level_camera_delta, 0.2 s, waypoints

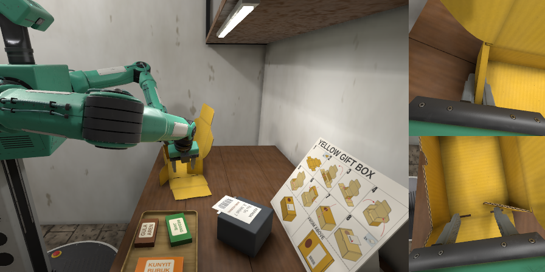R -83 409 837, -5 91 41, 96 -6 26, 64. L -107 432 1048, 48 87 13, 25 0 -97, 9. Base. Camera 1277, 0 31 95, 100 0 0

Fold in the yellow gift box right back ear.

R505503526494501489500 L501501500500500499491 B500500500
